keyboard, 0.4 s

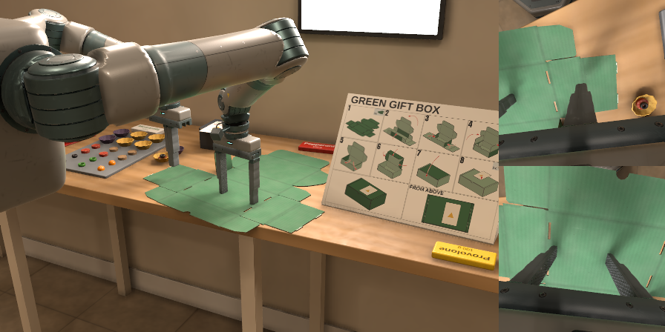R -47 618 1349, 0 100 0, -75 0 66, 99. L -235 575 1490, 1 100 1, -76 0 65, 0. Base. Camera 633, -1 37 93, 100 3 0

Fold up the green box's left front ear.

L> a54 f9 s44
